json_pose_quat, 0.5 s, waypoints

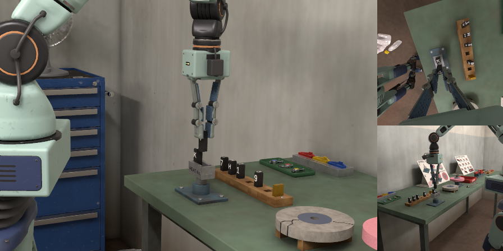R 385 329 1013, 0 -1 -100, 91 42 0, 15. Base. Camera 257 -1061 1287, 6 98 -19, 100 -6 3
{"arm": {"position": [0.385, 0.329, 1.013], "rotation": [0.003, 0.537, 0.843, -0.003], "gripper": 0.015}, "base": [0.000, 0.000, 0.000]}

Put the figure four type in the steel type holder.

{"arm": {"position": [0.383, 0.332, 0.990], "rotation": [0.002, 0.537, 0.843, -0.003], "gripper": 0.000}}
